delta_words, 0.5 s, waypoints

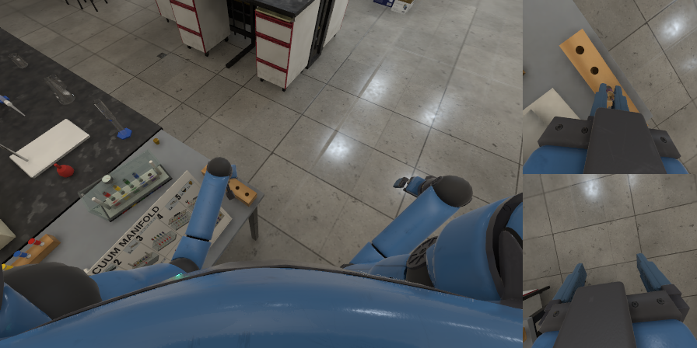R 507 660 295, 28 88 38, 82 0 -58, 94. L -146 792 427, -6 92 38, 99 0 17, 14. Base. Camera 885, 0 88 48, 100 0 0

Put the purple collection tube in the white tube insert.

R right 0 L left 25 up 117 away 2 cw 4 close 14 B500500500
